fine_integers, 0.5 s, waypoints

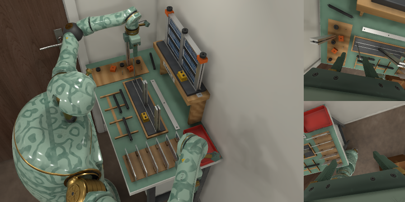R 438 -257 267, 1 0 -100, 0 -100 0, 110. L 453 476 232, -1 -1 -100, 4 -100 0, 52. Base. Camera 176 -625 1259, 20 58 -79, 95 -32 1
43814,-25695,26750,-31395,-9,-135,11000,45287,47644,23240,31357,680,-113,5183,0,0,0

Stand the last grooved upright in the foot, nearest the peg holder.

43818,-25702,26746,-31401,-8,-131,11000,45317,61997,20904,31516,708,-47,5183,-10,-1,1
